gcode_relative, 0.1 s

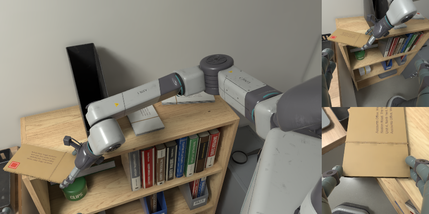R 593 -172 1069, 61 10 -79, 23 -97 6, 103, tips 0 -61 146, 12 56 148, -12 63 147. L 448 63 1261, 32 -82 -47, -92 -38 3, 126, tips 0 75 145, 12 -74 147, -12 -74 147. Camera 113 239 1822, 30 -70 -65, -91 -40 1

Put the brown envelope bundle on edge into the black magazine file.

T1 G91 G1 X0.7 Y-0.2 Z10.1 A0.0 B0.8 C0.0 S88.6
T1 M100 (thumb) 0.0 -3.2 0.6
T1 M100 (index) 0.0 3.6 0.7
T1 M100 (middle) 0.0 3.3 0.8
